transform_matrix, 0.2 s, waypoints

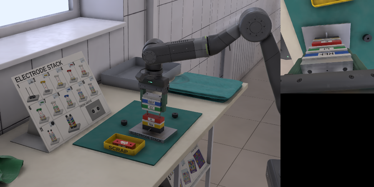R 624 -83 122, 0 0 -100, 92 -40 0, 80. Camera 446 1399 739, 14 -92 -35, -99 -15 0
matrix: 0.399 0.917 -0.003 0.624 0.917 -0.399 -0.002 -0.083 -0.003 -0.002 -1.000 0.122; gripper: 0.080

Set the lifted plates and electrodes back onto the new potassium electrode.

matrix: 0.399 0.917 -0.003 0.623 0.917 -0.399 -0.002 -0.082 -0.003 -0.002 -1.000 0.106; gripper: 0.075
